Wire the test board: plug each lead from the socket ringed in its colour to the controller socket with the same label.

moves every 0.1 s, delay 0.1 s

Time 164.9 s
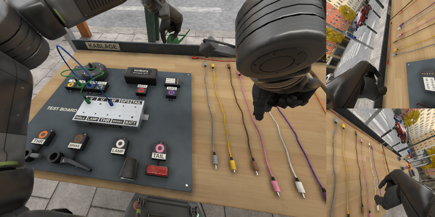C555 R560566292523593472582497557010t515529624i515565626m506543574r490541566l479539560e598494264 L508566381489596527411503454010t515471625i516436625m506457574r490460566l478461559e427529312

R495515475486522492500 L558515508518519505500e541511507
R492514481486521494500 L559514504518519504500e541511505
R490514484486521495500 L560513501517518503500e542515503
R490514485486520497500 L559513499517518501500e539517501
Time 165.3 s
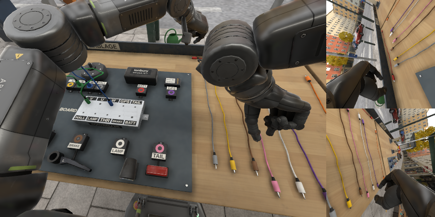C555 R557571281520583448595496530010t515529624i515565626m506543574r490541566l479539560e587494271 L532572386492585552402503481010t515471625i516436625m506457574r490460566l478461559e445533315

R490515486486519498500 L558514498517517500500
R491518487487517499500 L551519498515516500500
R493522490490514499500 L542522499512513499500
R495526493493510499500 L528526500509509499500
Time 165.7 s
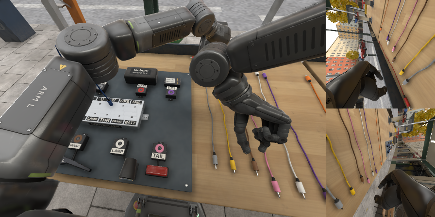C555 R553578275507571430600496506010t515529624i515565626m506543574r490541566l479539560e582500279 L555578386506572569400503505010t515471625i516436625m506457574r490460566l478461559e461541315

R496528495496506500500 L516527499506505499500
R497527497498503501500 L506526499503503499500
R499523498 L502522499
R499513499 L499513499e501514499
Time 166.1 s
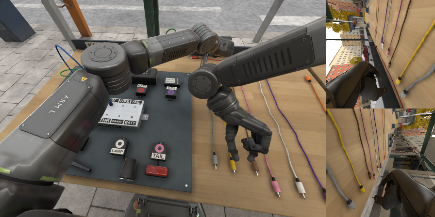C555 R552589274501566425600496498010t515529624i515565626m506543574r490541566l479539560e581508286 L562590387511567574401504512010t515471625i516436625m506457574r490460566l478461559e467550314

R499504499
hold
hold
hold
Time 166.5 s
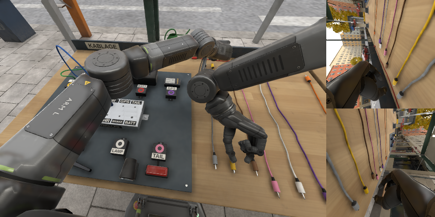C555 R552592274501567425600496498010t515529624i515565626m506543574r490541566l479539560e581510288 L562592387512567574401504512010t515471625i516436625m506457574r490460566l478461559e468554314

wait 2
R498499500 L498499498
hold
L498498499
hold
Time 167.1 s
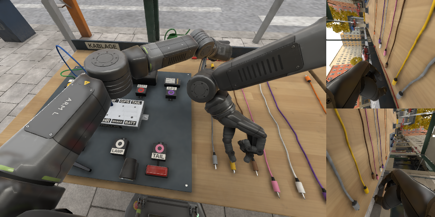C555 R552592274501567425600496498010t515529624i515565626m506543574r490541566l479539560e581510288 L562592387512567573401504512010t515471625i516436625m506457574r490460566l478461559e467554314

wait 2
R499504499500501499500 L498504498
R499510499 L497510498500501500500
R499514499 L497515498500502500500
R499515499 L497515499500502499500
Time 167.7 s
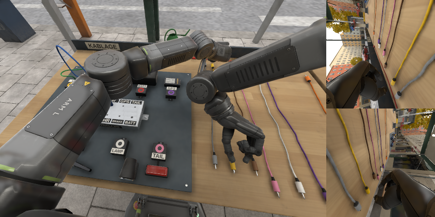C555 R552594274501567425600496497010t515529624i515565626m506543574r490541566l479539560e580511289 L561594387512567573401504513010t515471625i516436625m506457574r490460566l478461559e467555314

R499515499501501500500 L498514498
R499514499 L498513498500501500500
R499512499 L498511498
R499509499e503512505 L499509499
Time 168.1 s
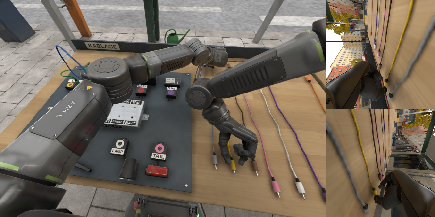C555 R551601274500567426600496496010t515529624i515565626m506543574r490541566l479539560e579515292 L561601386514567573401504515010t515471625i516436625m506457574r490460566l478461559e466559314

R499507499 L499506499
R500505499 L499504498
R500503499 L499504498
Rt503499501 Li500499500
